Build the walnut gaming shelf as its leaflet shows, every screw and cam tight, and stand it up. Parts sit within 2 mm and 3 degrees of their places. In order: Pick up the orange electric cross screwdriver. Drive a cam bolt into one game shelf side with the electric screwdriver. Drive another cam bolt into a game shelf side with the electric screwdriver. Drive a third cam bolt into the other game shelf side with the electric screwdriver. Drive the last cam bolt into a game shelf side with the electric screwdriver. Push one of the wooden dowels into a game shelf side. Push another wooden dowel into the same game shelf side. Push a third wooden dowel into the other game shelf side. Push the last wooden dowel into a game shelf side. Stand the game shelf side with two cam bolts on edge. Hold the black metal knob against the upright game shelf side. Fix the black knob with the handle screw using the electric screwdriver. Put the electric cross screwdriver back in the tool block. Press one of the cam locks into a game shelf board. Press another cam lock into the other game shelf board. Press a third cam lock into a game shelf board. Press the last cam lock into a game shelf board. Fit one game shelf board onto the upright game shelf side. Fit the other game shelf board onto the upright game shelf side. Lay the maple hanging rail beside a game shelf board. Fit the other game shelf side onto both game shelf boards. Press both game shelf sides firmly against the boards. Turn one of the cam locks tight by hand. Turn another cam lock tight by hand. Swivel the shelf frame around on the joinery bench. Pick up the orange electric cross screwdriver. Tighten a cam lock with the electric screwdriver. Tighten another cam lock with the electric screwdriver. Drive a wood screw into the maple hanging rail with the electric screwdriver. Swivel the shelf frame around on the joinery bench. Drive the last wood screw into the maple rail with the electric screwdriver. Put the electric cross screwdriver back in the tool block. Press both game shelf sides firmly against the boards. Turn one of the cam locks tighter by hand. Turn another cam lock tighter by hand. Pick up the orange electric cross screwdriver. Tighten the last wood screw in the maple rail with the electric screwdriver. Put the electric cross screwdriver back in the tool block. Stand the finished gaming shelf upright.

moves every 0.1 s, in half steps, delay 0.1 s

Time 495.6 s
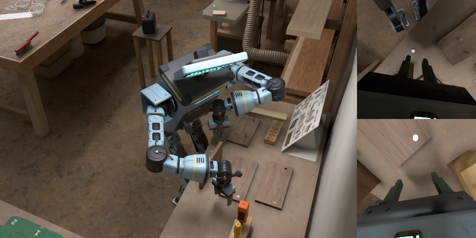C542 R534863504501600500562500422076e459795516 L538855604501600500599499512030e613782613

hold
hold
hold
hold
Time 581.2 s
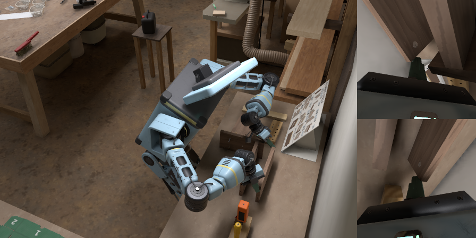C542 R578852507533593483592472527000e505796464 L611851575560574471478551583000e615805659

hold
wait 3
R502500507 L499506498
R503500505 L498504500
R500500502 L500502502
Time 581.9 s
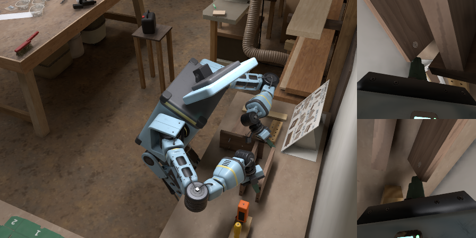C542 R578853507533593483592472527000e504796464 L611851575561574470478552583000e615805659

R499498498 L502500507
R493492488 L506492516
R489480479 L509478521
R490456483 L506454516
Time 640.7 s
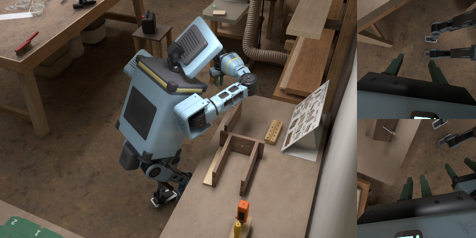C542 R548833694500600500405500469020e579778623 L507861686514593465407500464066e443847743

B501507479
B501511467
B502515457
B503519448
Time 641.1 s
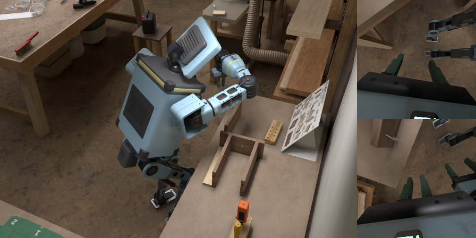C542 R552833690500600500403500477020e578778619 L510861686511593464404500471066e448847746

B503521440
B503523434
B503525428
B504526425
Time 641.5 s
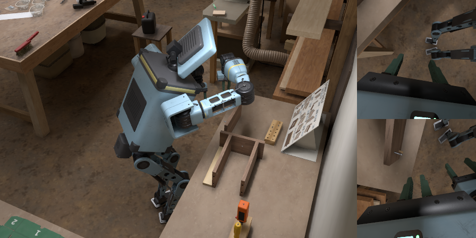C542 R560833678500600500400500499020e569778602 L518861683503593463400500492066e473847756

B504527423
B504527423
B504527424
B504526427
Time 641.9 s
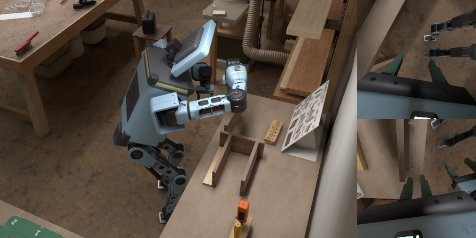C542 R566833665500600500402500522020e557778588 L526861679494593463401500516066e500847760

B504524432
B503521438
B503519446
B502516454
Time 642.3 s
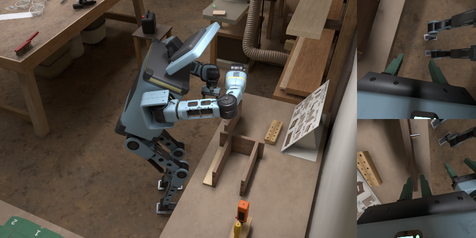C542 R568833654500600500408500539020e547778581 L532861675488593465406500533066e517847760

B501513464
B501509474
B501505485
hold
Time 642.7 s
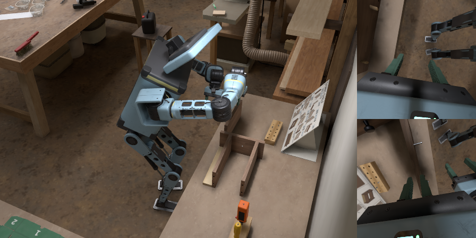C542 R568833647500600500412500548020e539778576 L534861672484593466409500542066e530847757

hold
hold
hold
hold
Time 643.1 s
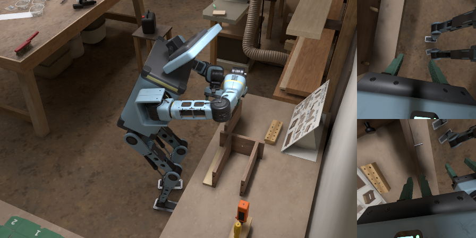C542 R568833647500600500412500548020e539778576 L534861671484593466409500542066e531847757

R500500508500498500532
R500500516500496500500
R501500515
hold
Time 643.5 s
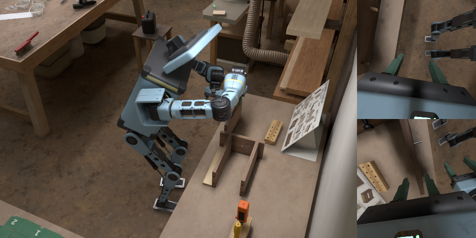C542 R568833649500600500412500547048e539778577 L534861672484593466409500542066e531847757

hold
hold
hold
R498514493
R494530484500498500500
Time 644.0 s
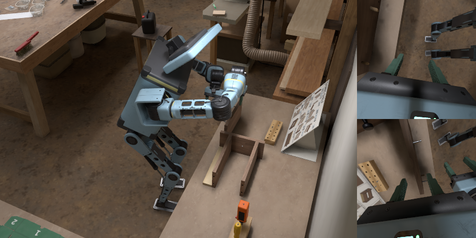C542 R568834649500600500411500547052e539779577 L534861672484593466409500542066e531847757

R489548477
R490562475
R494566484
R498564493e500528494
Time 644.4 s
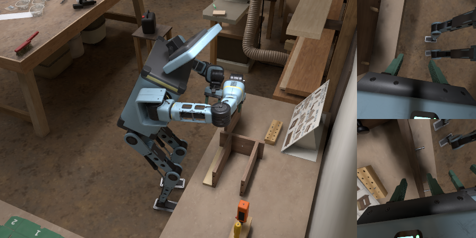C542 R566845644500600500411500546052e539784573 L534861671484593466409500542066e531847757

R500558500
R500552500
R500540500
R502522500
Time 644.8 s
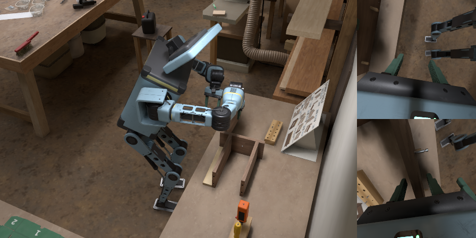C542 R566858644500600500411500546052e539792573 L534861672484593466409500542066e531847757

R500510500
hold
hold
R500500500500500500460
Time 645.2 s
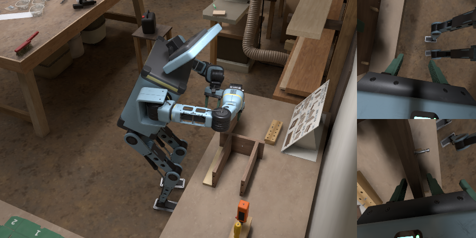C542 R566859644500600500411500546052e539793573 L534861672484593466409500542066e531847757

R500500500500500500460
R500500500500500500460
R500500500500500500471
hold
